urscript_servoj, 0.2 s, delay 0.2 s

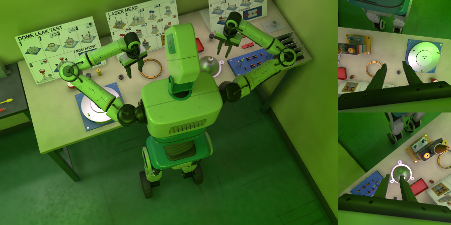R joints 127 76 -101 122 -68 107 89, 329 -333 1111, 0 0 -100, 64 77 0, 35. L joints 106 42 -79 122 -67 102 -76, 332 146 1104, 0 0 -100, -35 94 0, 55. Torso joints 398. Base. Camera -540 285 2506, 39 -16 -91, -28 -96 5
servoj([2.2227, 1.3184, -1.7550, 2.1377, -1.1876, 1.8609, 1.5521]) # right
rq_move(185) # right
servoj([1.8577, 0.7353, -1.3795, 2.1336, -1.1742, 1.7743, -1.3228]) # left
rq_move(146) # left
set_torso([0.398])
set_base([0.000, 0.000, 0.0000])

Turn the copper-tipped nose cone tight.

halt
